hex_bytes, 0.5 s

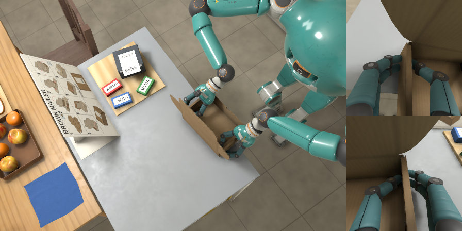R -37 1207 479, -67 58 -46, -59 -5 80, 8, tips 0 -13 146, 12 12 147, -12 12 146. L 109 1201 308, -63 72 -29, -61 -23 76, 15, tips 0 20 144, 12 -11 143, -12 -14 144. Base. Camera 2018, -8 93 36, 100 8 0

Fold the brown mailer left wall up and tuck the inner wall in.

800800800800800800F278008008008008008008008008008288067D16F582B6F1FED8007F07F680080780F80082B7FA800800800
